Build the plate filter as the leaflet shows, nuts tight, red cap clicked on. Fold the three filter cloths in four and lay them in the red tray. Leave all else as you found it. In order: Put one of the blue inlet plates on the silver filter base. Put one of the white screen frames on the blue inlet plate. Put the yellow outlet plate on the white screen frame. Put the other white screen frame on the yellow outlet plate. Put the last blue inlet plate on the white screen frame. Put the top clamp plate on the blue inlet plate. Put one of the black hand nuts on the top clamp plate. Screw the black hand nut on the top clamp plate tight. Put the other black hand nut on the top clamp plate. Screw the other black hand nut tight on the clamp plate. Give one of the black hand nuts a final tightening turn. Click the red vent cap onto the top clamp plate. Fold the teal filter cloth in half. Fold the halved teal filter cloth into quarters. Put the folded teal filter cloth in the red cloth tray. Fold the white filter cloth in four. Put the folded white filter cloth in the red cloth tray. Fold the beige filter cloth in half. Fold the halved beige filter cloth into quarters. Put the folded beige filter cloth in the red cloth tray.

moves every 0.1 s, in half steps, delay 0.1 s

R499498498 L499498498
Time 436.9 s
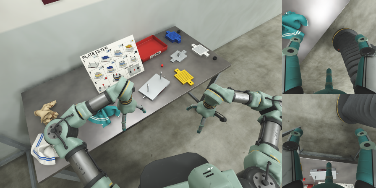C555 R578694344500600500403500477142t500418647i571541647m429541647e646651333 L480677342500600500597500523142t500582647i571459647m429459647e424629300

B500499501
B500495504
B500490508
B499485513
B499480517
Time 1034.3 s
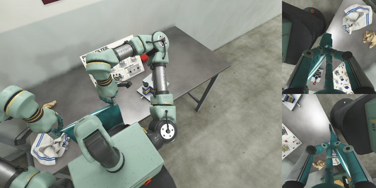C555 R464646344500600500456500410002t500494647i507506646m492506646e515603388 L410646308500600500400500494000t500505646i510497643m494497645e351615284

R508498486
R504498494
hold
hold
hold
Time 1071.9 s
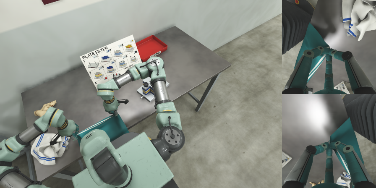C555 R451707362500600500455500411002t500494647i507506646m492506646e516639389 L397707326500600500400500494000t500505646i509499643m494497645e351654274

R461516560 L463516559
R461514560 L461514560
R461512560 L461512560
R463510559 L461508560
R463506559 L461506560
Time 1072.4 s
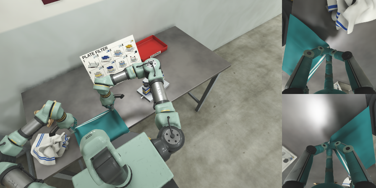C555 R443711375500600500455500411001t500494647i507506646m492506646e511641388 L388711340500600500400500494000t500505646i509499643m494497645e353655279

R463504561 L463504561
R461502562 L461502560
R461502562 L461502562
R461502560 L461500560
R461502560 L461500562
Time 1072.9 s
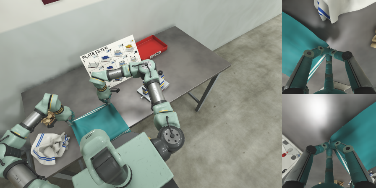C555 R435712388500600500455500411001t500494647i507506646m492506646e504642387 L380712352500600500400500494000t500505646i509499643m494497645e357654286

R461500560 L461500560
R463498559 L463500559
R465498554 L465500554
R469498548 L469498548
R476498537 L476496537
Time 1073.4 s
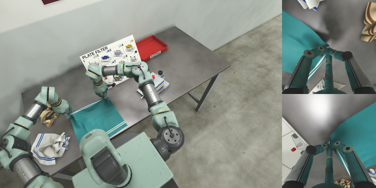C555 R428712398500600500455500411001t500494647i507506646m492506646e497643385 L373713363500600500400500494000t500505646i509499643m494497645e361653293

R483496528 L483496528
hold
hold
hold
R502498499
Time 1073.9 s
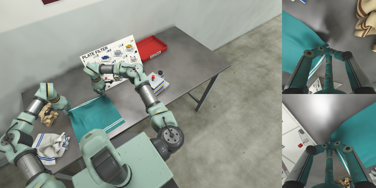C555 R424712404500600500455500411002t500494647i507506646m492506646e491644383 L370713368500600500400500494000t500505646i509499643m494497645e365652297

hold
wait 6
R506494493 L504494494
R510490488 L508490488
R516482481 L516486479
R522478474 L522480473
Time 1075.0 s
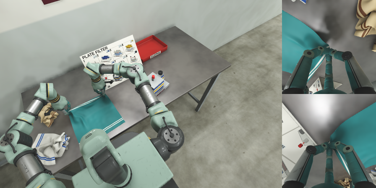C555 R425712403500600500455500411002t500494647i507506646m492506646e493643383 L370712367500600501400500494000t500505646i509499643m494497645e364652296

R527474469 L526478467
R530476461 L528478461497500499500
R531478458 L529480457
R530480456 L530482456
R530480456 L530482454
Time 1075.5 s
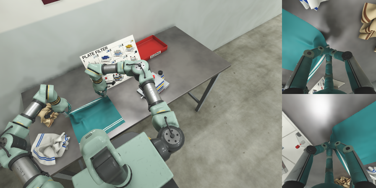C555 R430708396500600501455500411002t500494647i507506646m492506646e500640385 L375708360500600500400500494000t500505646i509499643m494497645e360650291

R532482454 L532482454500500500500
R532486454 L531484452
R531488452 L531488452
R532492454497500499500 L531492452
R531496452 L532496454
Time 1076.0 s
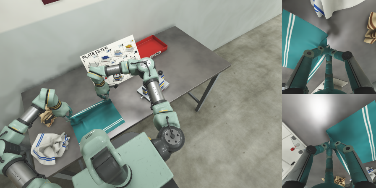C555 R436705388500600501455500411002t500494647i507506646m492506646e506638387 L381706352500600500400500494000t500505646i509499643m494497645e356650285

R532502454 L532502454
R531508452 L532508454
R532512454 L530512454
R532516454 L530516454
R529518457 L529518457
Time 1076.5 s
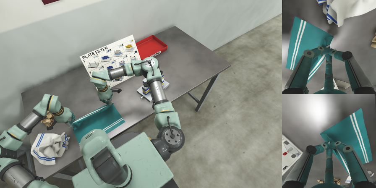C555 R441707379500600500455500411002t500494647i507506646m492506646e511639388 L387708343500600500400500494000t500505646i509499643m494497645e354652281

R527522458 L527522458
R523524465 L523524464
R521524471 L519522471
R517520477 L515520477
R513516482 L513516482
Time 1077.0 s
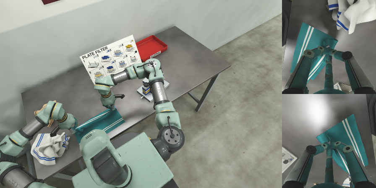C555 R446712372500600500455500411002t500494647i507506646m492506646e513642389 L391713336500600500400500494000t500505646i509499643m494497645e353656278

hold
R504504494
hold
hold
hold
hold
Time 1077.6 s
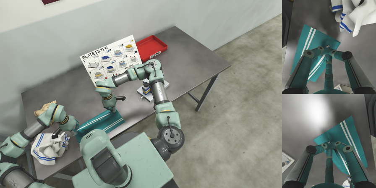C555 R446713371500600500455500411002t500494647i507506646m492506646e514643389 L392714335500600500400500494000t500505646i509499643m494497645e352657277

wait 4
R504502494 L504502494
R507506491 L508508488
R513514484 L515514477
R517520478 L519520471
R521526471502500499500 L523524464
R524528467 L526524460
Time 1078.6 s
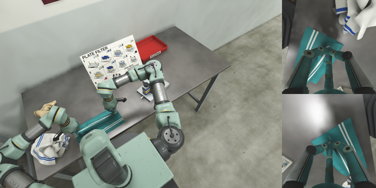C555 R448716369500600500455500411002t500494647i507506646m492506646e515645389 L394717332500600500400500494000t500505646i509499643m494497645e352659275

R524526467 L526522460
R521522471 L524520463
R517518477 L519514471
R512514481 L517510477
R508508488
